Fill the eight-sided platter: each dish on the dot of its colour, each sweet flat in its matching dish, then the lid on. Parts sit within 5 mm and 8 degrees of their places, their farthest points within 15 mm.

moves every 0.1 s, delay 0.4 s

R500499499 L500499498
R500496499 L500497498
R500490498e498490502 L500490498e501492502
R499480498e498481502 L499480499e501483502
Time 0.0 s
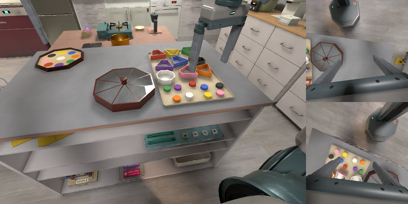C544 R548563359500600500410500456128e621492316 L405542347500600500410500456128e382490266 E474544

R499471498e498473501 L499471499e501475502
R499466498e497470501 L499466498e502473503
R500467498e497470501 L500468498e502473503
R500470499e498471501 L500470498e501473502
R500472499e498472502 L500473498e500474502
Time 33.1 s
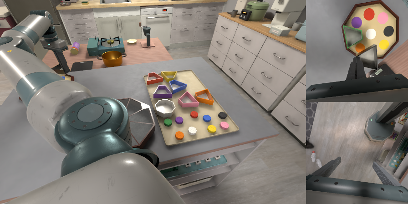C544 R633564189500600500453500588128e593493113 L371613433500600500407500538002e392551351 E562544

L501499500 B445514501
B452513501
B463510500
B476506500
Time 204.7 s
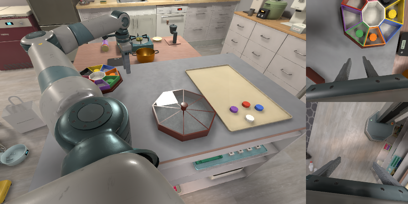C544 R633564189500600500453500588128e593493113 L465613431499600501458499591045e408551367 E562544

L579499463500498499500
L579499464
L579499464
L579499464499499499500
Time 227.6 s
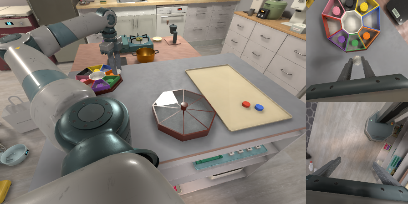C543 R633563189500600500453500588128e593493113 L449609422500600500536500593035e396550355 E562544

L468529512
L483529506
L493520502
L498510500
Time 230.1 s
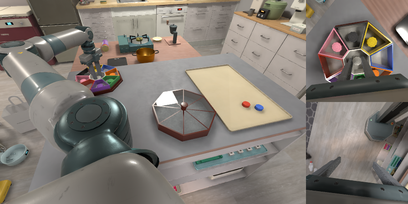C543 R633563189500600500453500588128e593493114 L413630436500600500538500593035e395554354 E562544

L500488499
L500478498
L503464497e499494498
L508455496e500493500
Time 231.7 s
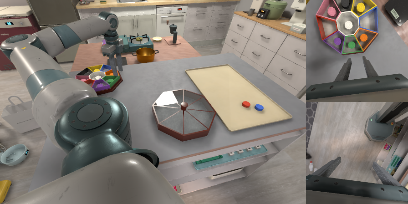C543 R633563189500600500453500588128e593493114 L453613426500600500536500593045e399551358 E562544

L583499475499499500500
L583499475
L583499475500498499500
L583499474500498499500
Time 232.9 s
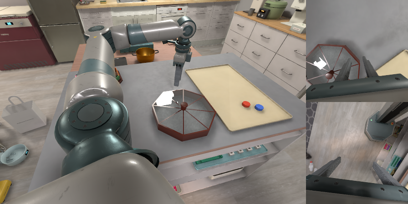C544 R632563188500600500453500588128e593493113 L535613403500600500531500595045e449553388 E562544

L583499475e582498492
L582499475501498499500e583497487
L582499475e583499481
L582499476e584498474
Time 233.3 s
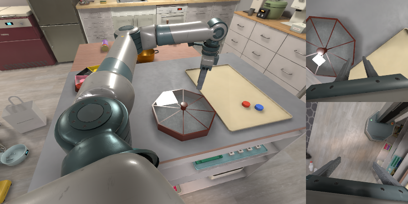C544 R632563188500600500453500588128e592493113 L563613395499600499530501595045e475554392 E562544

L583499476501499499500
L582499476
L581500476501499499500
L576504478
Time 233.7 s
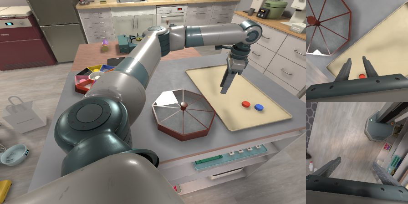C544 R632563188500600500453500588128e592493113 L587613388499600499528501596045e502553388 E562544

L563515482
L548527486
L529533492
L515532497
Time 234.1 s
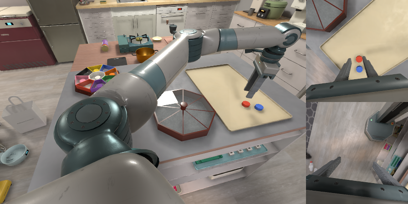C543 R632563188500600500453500588128e592493113 L618613380499600499527501596045e530552377 E562544

L505522500
L500511501
hold
hold
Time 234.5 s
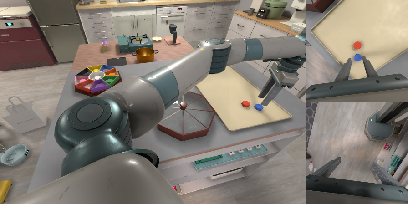C543 R632563188500600500453500588128e591493113 L633621375499600500527500596045e548555363 E562544

hold
L499504500
L499509500500499500500
L498514500e504505496
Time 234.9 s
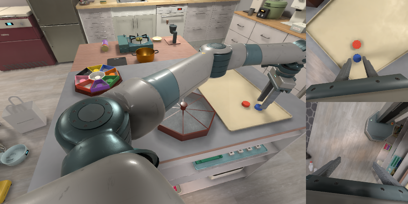C543 R632563188500600500453500588128e592493113 L634625375500600500527500596045e550558362 E562544

L498515500
L498512500
L498509500
L499505500
hold
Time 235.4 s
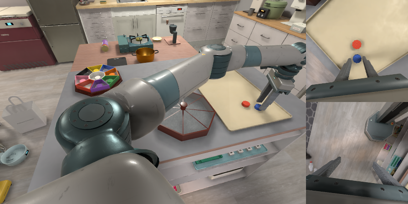C543 R632563188500600500453500588128e592493113 L634628375500600500526500597045e550560362 E562544

hold
L498499500500500499497
L498499500
L498499500500500500497
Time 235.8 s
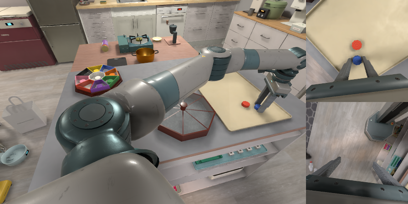C543 R632564188500600500453500588128e592493113 L634632376500600500526500597045e550561361 E562544

hold
L499499500500500500497
hold
L498499500500500500497
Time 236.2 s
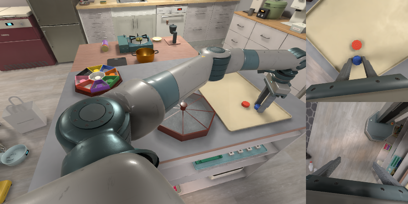C543 R632564188500600500453500588128e592493113 L634632376500600500526500597042e550562362 E562544

L498499500
hold
hold
L499490500
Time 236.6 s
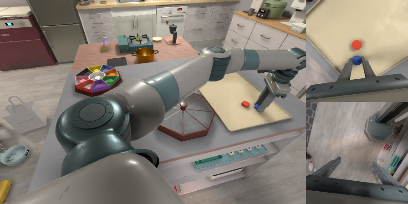C543 R632564188500600500453500588128e592493113 L634632376500600500526500597035e550562362 E562544

L498479500
L494463502
L486453504
L473454510
L458464516499501500500e462484533
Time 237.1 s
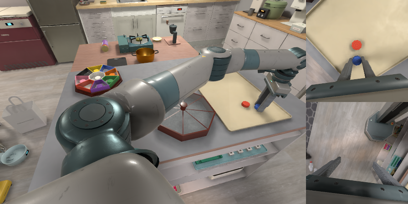C543 R632564188500600500453500588128e592493113 L634631376500600500526500597035e550561361 E562544

L442478522e445492540
L430489527499501500500e434498544
L423496529499501500500e427502543
L420498530e425502537
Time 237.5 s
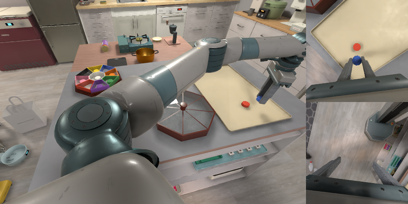C543 R632564188500600500453500588128e592493113 L631619377500600501526499597035e546555365 E562544

L419499530499501500500
L419500530500502501500
L419500530
L420500530
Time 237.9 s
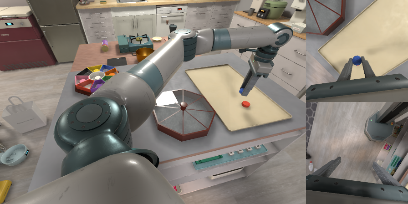C544 R632563188500600500453500588128e592493113 L608613386501600500527499596035e525553379 E562544

L420500530499501501500
L420499530499502500500
L420499530
L420499530
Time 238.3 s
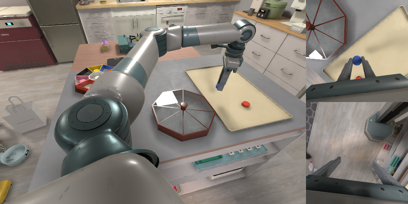C544 R632563188500600500453500588128e592493113 L582613396501600501529499596035e500554389 E562544

L420499529500501501500
L421499529500501501500
L421498529500502501500
L421499530
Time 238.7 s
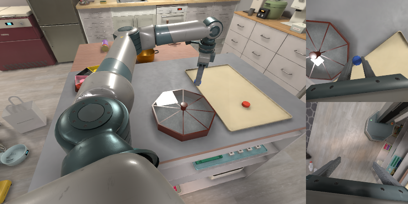C544 R632563188500600500453500588128e592493113 L556614406501600500530500595035e474555392 E562544

L421499530500502501500
L421499530
L421498529500501500500
L421498529500501500500
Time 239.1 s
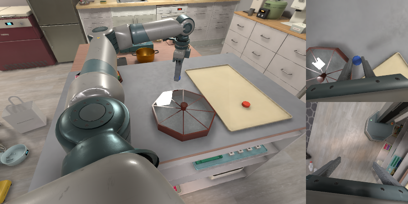C544 R632563188500600500453500588128e593493113 L530614415501600500532500595035e452554389 E562544

L420499529500502500500e457498480
L421499529e462501481
L421499529
L421499529501501501500
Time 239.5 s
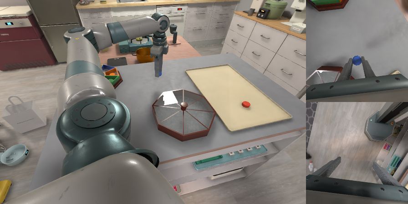C544 R632563188500600500453500588128e593493113 L504614426501600499533500594035e433553383 E562544

L420499529501502501500
L421498529
L421498529
L421498529e491502495
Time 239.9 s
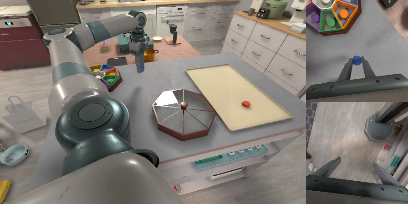C544 R633563188500600500453500588128e593493113 L478613435501600499535501594035e420552375 E562544

L422499529501501501500
L425500528
L435504524
L447508519
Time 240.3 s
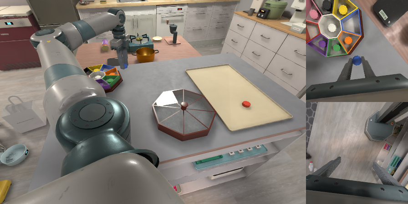C544 R633563189500600500453500588128e593493113 L452613445501600499537500593035e413551371 E562544

L465515512
L480519507
L491515503
L497508501
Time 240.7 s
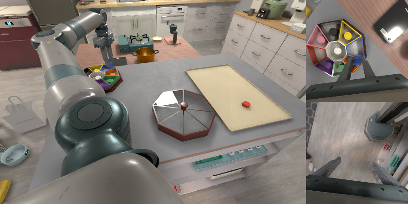C544 R633563189500600500453500588128e593493113 L430614453501600499538500593035e413552371 E562544

L499502500500500500500
hold
hold
hold
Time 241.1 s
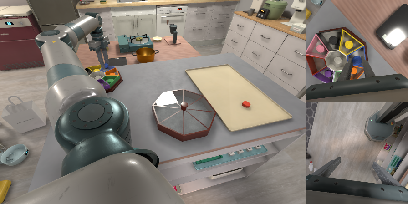C544 R633563188500600500453500588128e593493113 L421620457500600500538500593035e415552372 E562544

hold
hold
L500498498
L501498497
L501498497
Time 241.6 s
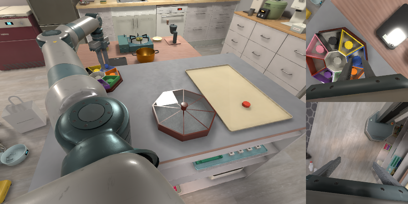C544 R633563188500600500453500588128e593493113 L421621457500600499538500593035e416552372 E562544

hold
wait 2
L500503499
L500508499
L500514499
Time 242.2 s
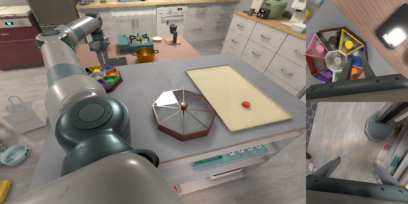C544 R633563188500600500453500588128e593493113 L421620457500600499537500593035e415552372 E562544

L500517498
L499517499
L499515498
L499511499
L500507499
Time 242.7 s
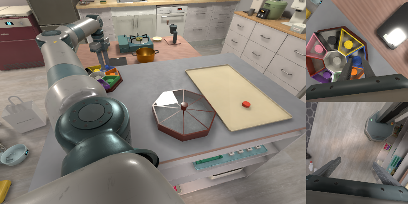C544 R633563188500600500453500588128e593493113 L421622457500600499538500593035e415553372 E562544

L500504499
hold
hold
hold
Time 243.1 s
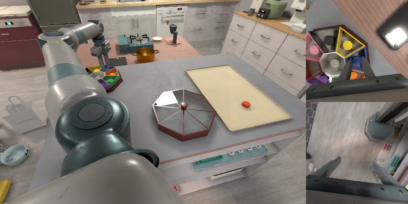C544 R633563188500600500453500588128e593493113 L421628457500600499538501593035e415553372 E562544

L499498499500500500505
hold
L500497499
L500489498
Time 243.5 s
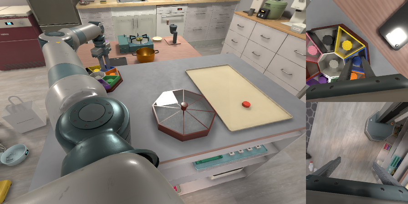C544 R633563188500600500453500588128e593493113 L421630457500600500538500593035e416553373 E562544

L500478498
L502464497
L507455496
L520459491
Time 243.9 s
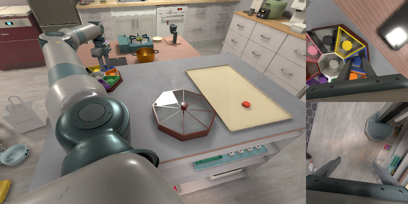C544 R633563188500600500453500588128e593493113 L421630457500600499538500593040e416553373 E562544

L533469486500500500505
L551482479e492500494
L564491474500499500500e494503496
L575496470
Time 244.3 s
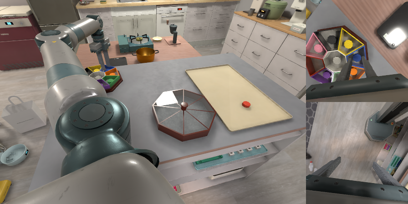C544 R633563188500600500453500588128e593493113 L422621456500600500538500593040e415552372 E562544

L579498468500498500500
L580499466
L581499466
L581499466499499499500
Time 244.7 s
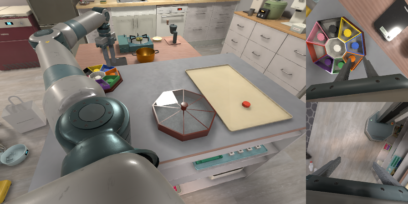C544 R633563188500600500453500588128e593493113 L437613451500600500537500593045e412551370 E562544

L581499467499498499500
L581499467
L581499467500498499500
L580499467
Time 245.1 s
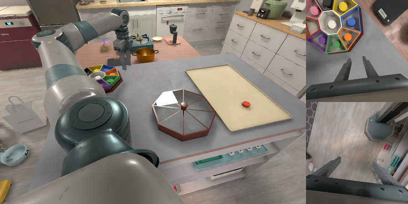C544 R633563189500600500453500588128e593493113 L463613441499600501536500593045e414552372 E562544

L580499467500498499500
L580499467
L580499468499498499500
L579499468
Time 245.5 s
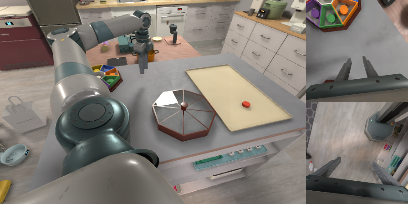C544 R633563189500600500453500588128e593493113 L486613432499600500534500594045e424552378 E562544

Re501500502 L579498468e563501517
L580498467500499499500e566499515
L580498467
L580498467500498500500
